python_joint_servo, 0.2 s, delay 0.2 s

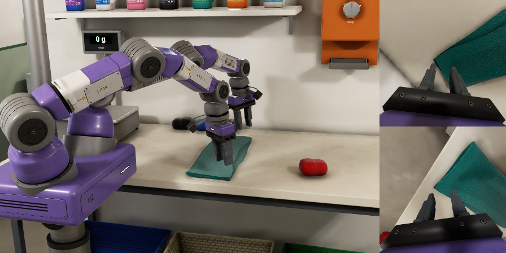R joints -48 78 6 62 -25 51 19, 393 305 926, 10 10 -99, -73 68 0, 38. L joints 38 61 -52 43 39 64 66, 376 699 926, 7 10 -99, -67 -73 -12, 35. Torso joints 281. Camera 749 -1166 1469, -29 92 -28, 96 29 -3
right.servo_j([-0.837, 1.354, 0.105, 1.081, -0.439, 0.884, 0.338])
right.gripper.move(0.038)
left.servo_j([0.670, 1.058, -0.911, 0.757, 0.683, 1.114, 1.156])
left.gripper.move(0.035)
torso.move(0.281)

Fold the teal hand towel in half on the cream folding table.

right.servo_j([-0.854, 1.139, 0.107, 1.312, -0.432, 0.881, 0.375])
right.gripper.move(0.094)
left.servo_j([0.472, 0.872, -1.024, 1.079, 0.668, 1.073, 1.066])
left.gripper.move(0.094)
torso.move(0.283)
